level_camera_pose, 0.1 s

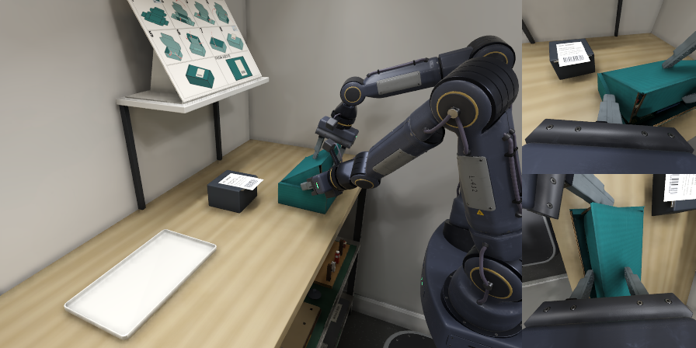R 194 405 981, -26 96 14, -85 -29 44, 56. L 123 445 882, -54 51 67, 78 0 63, 0. Base. Camera 528, -1 42 91, 100 1 0
R548601495474596514415471544056 L531611470446551567578500563000 B500500500

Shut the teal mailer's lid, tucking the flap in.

R549605495473595514415470544055 L531613471447553566578500563000
